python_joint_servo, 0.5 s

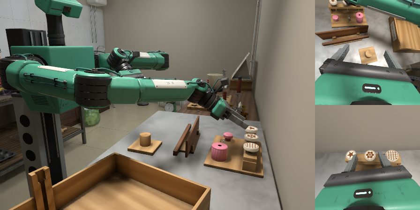R joints 87 16 -95 65 38 -48 -112, 899 -68 936, 85 7 -53, 8 -100 0, 64. L joints 92 18 -83 125 48 -88 -98, 507 -71 1013, 67 -32 -67, -43 -91 0, 110. Torso joints 547. Base. Camera 814 -876 1206, -28 92 -26, 96 29 0
right.servo_j([1.526, 0.288, -1.655, 1.131, 0.657, -0.840, -1.961])
right.gripper.move(0.064)
left.servo_j([1.602, 0.306, -1.457, 2.188, 0.830, -1.533, -1.713])
left.gripper.move(0.110)
torso.move(0.547)
base.move(0.000, 0.000, 0.000)

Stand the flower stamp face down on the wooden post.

right.servo_j([1.465, 0.211, -1.661, 0.937, 0.657, -0.723, -2.008])
